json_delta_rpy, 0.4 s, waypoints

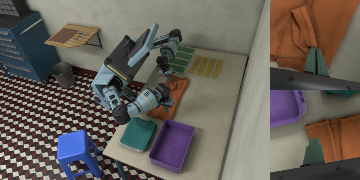R 525 -234 876, 9 0 -100, -100 1 -9, 0. L 421 117 819, 27 0 -96, -96 0 -27, 2. Base. Camera 909 -1165 2118, -39 59 -70, 89 43 -13

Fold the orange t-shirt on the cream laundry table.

{"right": {"position": {"x": -4.5, "y": 0.1, "z": 8.0}, "rotation": {"roll": 0.0, "pitch": 0.1, "yaw": 0.0}}, "left": {"position": {"x": 0.0, "y": 0.2, "z": 0.2}, "rotation": {"roll": 0.0, "pitch": -0.1, "yaw": 0.0}, "grip": 0.01}, "base": {"forward": -0.3, "left": 0.0, "turn_left": 0.0}}
